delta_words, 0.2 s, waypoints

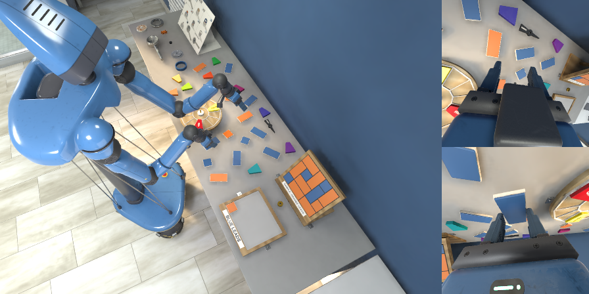R -77 1284 801, 41 86 29, -58 0 81, 46. L 86 1173 964, 50 87 0, 54 -31 -78, 59. Base. Camera 2178, -2 86 51, 100 2 0

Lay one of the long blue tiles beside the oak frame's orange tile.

R right 13 up 10 near 38 cw 9 close 10 L left 6 down 1 away 54 tipaway 2 ccw 5 tipleft 1 B500500500
